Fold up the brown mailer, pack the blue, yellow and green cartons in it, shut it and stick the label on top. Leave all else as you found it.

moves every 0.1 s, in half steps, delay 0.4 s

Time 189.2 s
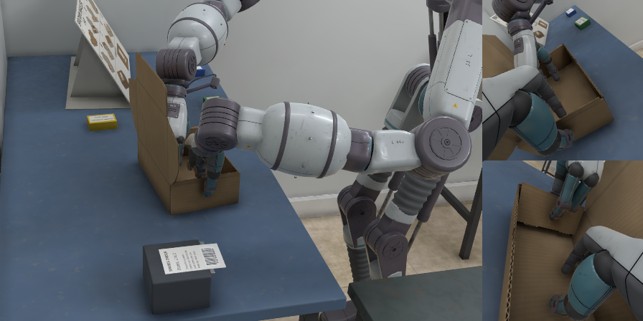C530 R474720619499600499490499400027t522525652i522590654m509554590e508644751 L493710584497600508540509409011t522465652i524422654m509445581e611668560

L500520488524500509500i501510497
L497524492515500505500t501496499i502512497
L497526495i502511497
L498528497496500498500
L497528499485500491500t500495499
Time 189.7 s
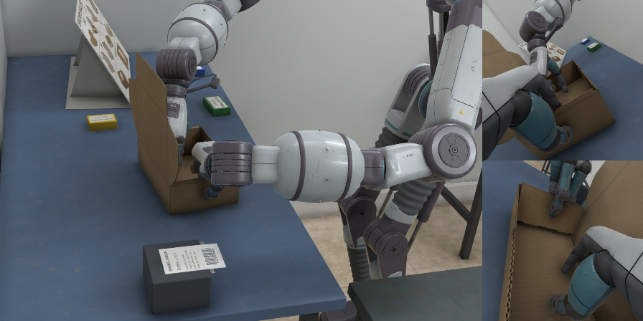C530 R474720619499600499490499400027t522525652i522591654m509554590e508644751 L494711582484592535537539416006t522460652i524422655m509444579e616673564

L497528502478500488500
L495526503475500487500
L495526503477500489500
L496524500486500492500i501508498
hold
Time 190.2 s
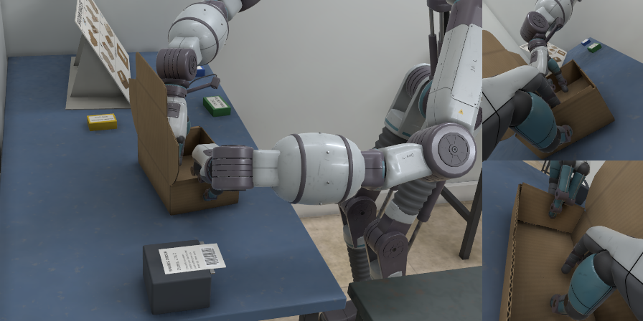C530 R474720619499600499490499401026t521526652i522591654m509554590e508644750 L494712582485593533538536415005t522458651i524423654m509443577e616673564

Lt500496499i501506498
hold
L497518499503500498500
L498504497513500502500i501506499
L498496497522502505500
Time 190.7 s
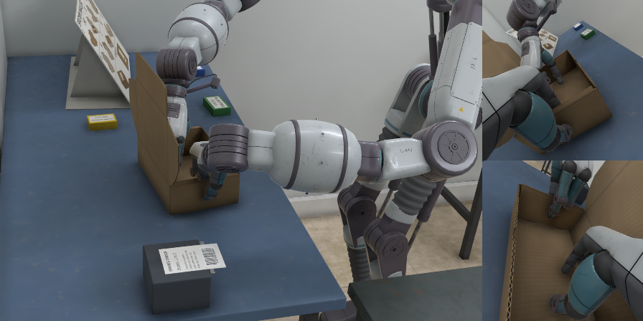C530 R474720619499600499490499401026t521526652i522591654m509554590e508644751 L494712582489597520539523411001t522457651i524427653m509444576e615671561

L497500495521502508500m500500501
L497508495519500507500t501494499i501508498
L499516494516500507500t501493499
L500522496512500504500
L499528498504500500500i501509497
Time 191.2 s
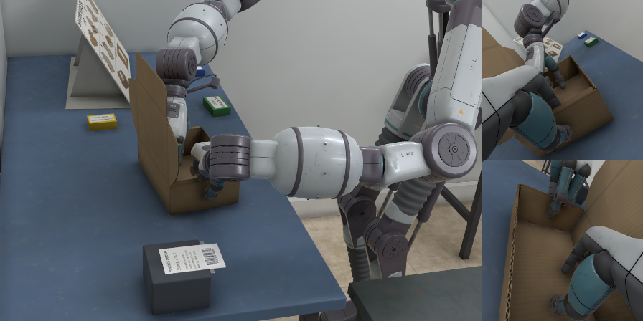C530 R474720619500600499490499400027t522525652i522590654m509554590e508644751 L494711582487594530538533414002t522458652i525427654m509444579e616672562

L496530500497500495500
L495530503485500491500
L494530506478500488500
L494530506476500484500
L494528506477500486500
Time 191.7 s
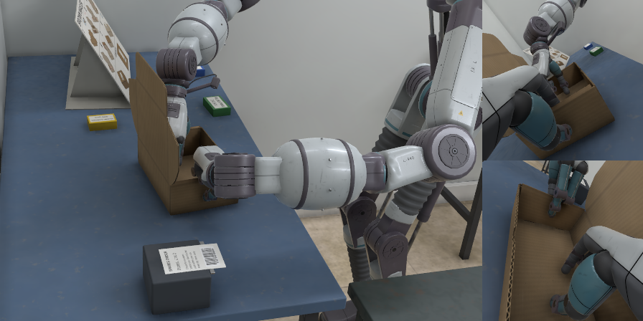C530 R474720619499600499490499400027t522526652i522591654m509554590e508644751 L494712582482590539536543417001t522457652i524427654m509443579e616674565

Lt500495499
hold
hold
L498532497513500502500i501506498
L500538493525500506500
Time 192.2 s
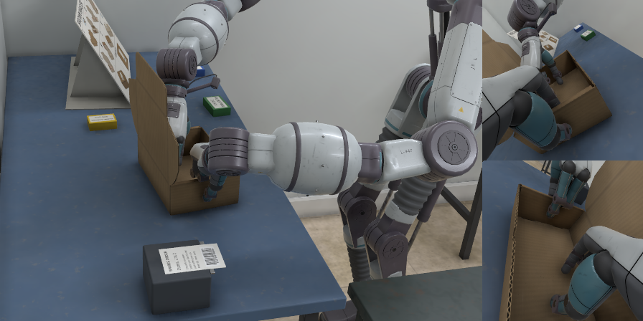C530 R474720619499600499490499401026t521526652i522591654m509554590e508644751 L494713582489597520539523411000t522456652i525430653m509444576e615671562

L501542490529500508500
L500546493526500508500
L498546497506500499500
L497546502484500486500
L494546506474500481500
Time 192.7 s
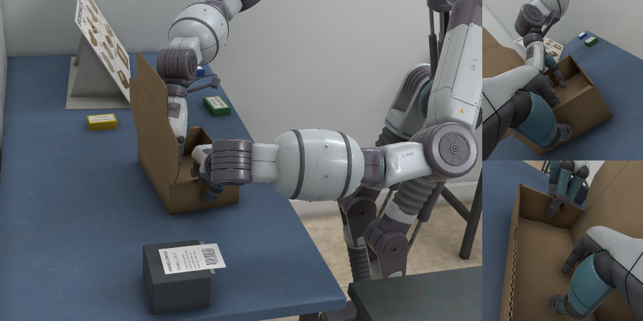C530 R474720619499600499490498401026t521526652i522592654m509554590e508644751 L494713582484594531537535414000t522456652i525430653m509442578e616672563

L494544506471498480500
L494544506471498480500
L494544506474500481500
L495544503484500486500
hold
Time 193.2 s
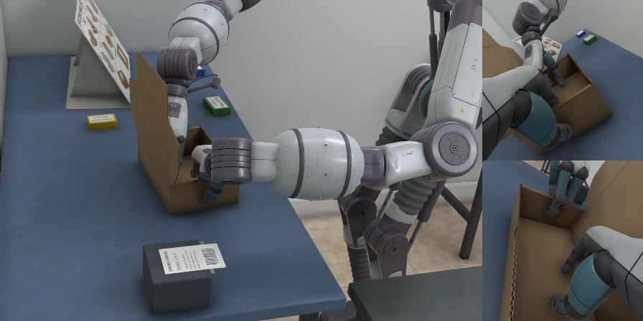C530 R474720619499600498490498401026t521527652i522592654m509554590e508644751 L494713582486596524538528412000t522456652i525430653m509443576e615672563

hold
L496530500495500491500t500495499i500504499m500500503
L493518504491500489500t500498500i500501500m500500502
L493508504492502491500t500501500i500499500m500500501
R500542507 L493500504494500494500
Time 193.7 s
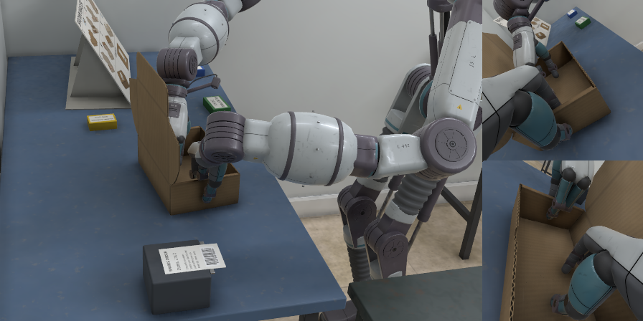C530 R474720619499600498490498401026t521527652i522592654m509554590e508644751 L494714582493599509540511409000t522456652i525431653m509444574e614669560

R501522509 L495496503495500496500t500500499i500498500
R502496511 L497490502497500495500t500499499m500500499
R505472516i500501500m500500501 L501472506498496497500t500501499i499496500m500501501
R507450519t500498501i500501500m500500502 L511452510499492498500t500507500i499491501m500502506
R515436528e490466534 L522436512499490498500t499512500i498487501m500501507
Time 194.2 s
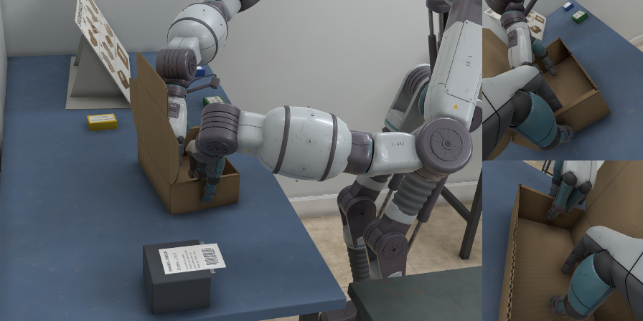C530 R474720619499600499490499400027t522525652i522591654m509554590e507644751 L494713583498600503541503409003t522460653i525430653m509444575e612668559

R522430531t500499500e490462541 L526432512498484497500t500513501i498485501m499501511
R516426537501504497500e492464547 L525444503499476498500t500511501i498487501m499500511
R511432545501508497500e498468553 L524466492501470497500
R502452560501518497500 L525484487501468497500m500499505
R489466570501528497500 L522486482500466500500
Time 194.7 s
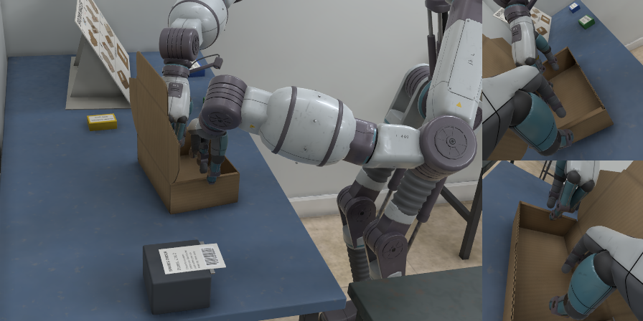C530 R476706624499600500490500400030t522523653i522593655m509554592e506639757 L495699585499600500546500411016t522468652i523418654m509446581e613666556

R489482577502532496500 L523492484500466500500m500500502
R489484573502532499500 L522492482500466500500
R490486560500526500500 L522492482500466500500
R492494545502520499500 L522494482500468500500
R496500524502512499500 L513498487500480500500
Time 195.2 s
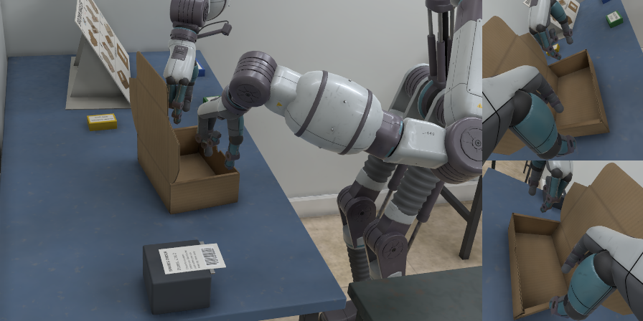C530 R476690639500600500474500403030t522523653i522593655m509554592e506630774 L502689582500600500570500429030t522477653i522407655m509446592e623664552

hold
hold
R500508500
hold
hold
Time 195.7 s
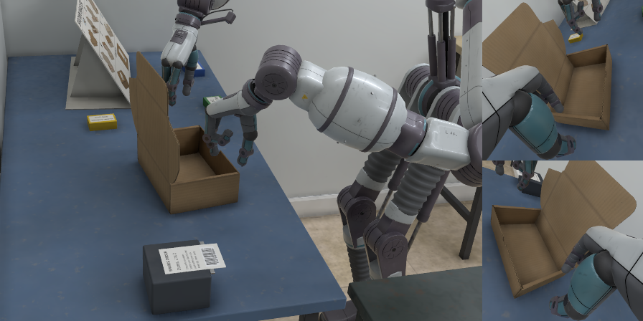C530 R473685651499600500456500410030t522523653i522593655m509554592e510629786 L506685578499600500586500449030t522477653i522407655m508446593e634665551

R503506501 L504504502
R503508501 L507504503
R503508501 L507504503
R503506501
hold
